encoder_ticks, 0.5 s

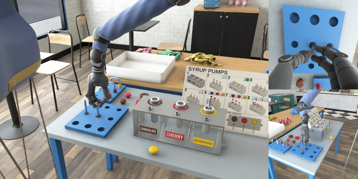R joints 78 39 -118 112 -57 -18 76, 565 -177 93, -5 7 -100, 14 99 6, 0, tips 0 -11 176, 15 13 179, -15 4 175. Torso joints 926. Base. Camera -485 -648 727, 87 23 -44, 24 -97 -2
2939,2494,703,3322,1401,1849,2918,0,0,-11,176,15,13,179,-15,4,175,926,0,0,2048

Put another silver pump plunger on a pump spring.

3005,2548,717,3392,1352,1884,2940,0,0,-2,172,15,1,173,-15,2,174,926,0,0,2048
